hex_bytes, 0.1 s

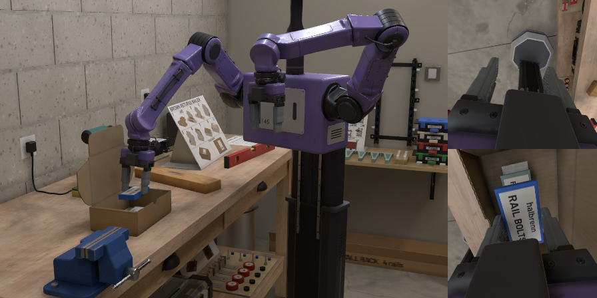R -277 496 1684, -11 99 -9, -94 -8 34, 55. L 116 281 1552, 0 100 0, -74 0 68, 70. Base. Camera 1487, 0 22 98, 100 0 0

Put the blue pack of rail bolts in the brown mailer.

7F77E887D800800800860800800800800800800414800800800
